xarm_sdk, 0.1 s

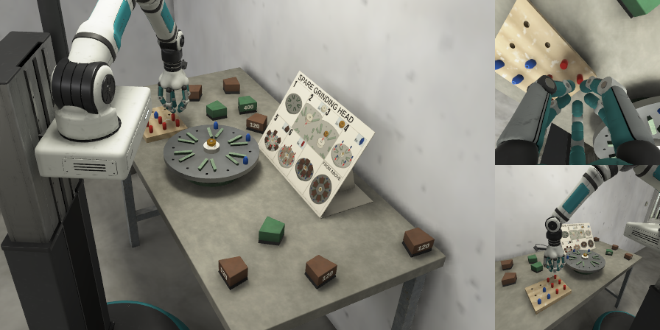R 155 601 100, 0 0 -100, 38 -93 0, 22, tips 0 -19 147, 18 -6 147, 11 15 147, -11 15 146, -18 -6 146. Base. Camera 475 -1098 1082, -3 81 -58, 100 5 2
arm.set_servo_cartesian([154.6, 601.0, 100.0, 179.7, 0.0, 22.3])
arm.set_gripper_position(119)
arm.move_thumb(0.0, -19.3, 146.8)
arm.move_index(18.0, -5.5, 146.6)
arm.move_middle(11.2, 15.2, 146.5)
arm.move_ring(-11.1, 15.3, 146.0)
arm.move_little(-18.0, -6.0, 146.2)
base.move(0.0, 0.0, 0.0)

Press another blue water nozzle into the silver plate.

arm.set_servo_cartesian([104.7, 630.4, 83.9, 180.1, 0.1, 22.3])
arm.move_thumb(0.0, -18.8, 146.1)
arm.move_index(18.2, -5.3, 146.0)
arm.move_middle(11.0, 14.7, 145.9)
arm.move_ring(-11.2, 15.6, 146.1)
arm.move_little(-18.0, -6.0, 146.3)
base.move(0.0, -0.1, 0.0)
